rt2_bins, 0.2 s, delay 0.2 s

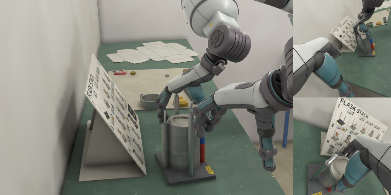R 605 150 156, 0 -2 -100, 90 -44 0, 101, tips 21 -3 153, 30 119 155, 6 118 154. L 551 501 262, 3 -23 -97, -66 73 -19, 119, tips 22 14 152, 30 -130 154, 6 -130 154. Base. Camera 734 1163 620, -3 -93 -36, -100 4 -4

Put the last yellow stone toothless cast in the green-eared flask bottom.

0 128 128 139 128 128 128 41 128 128 128 128 128 128 128 128 128 128 128 128 128 128 128 0 128 128 128 128 128 128 128 128 128 128 128 128
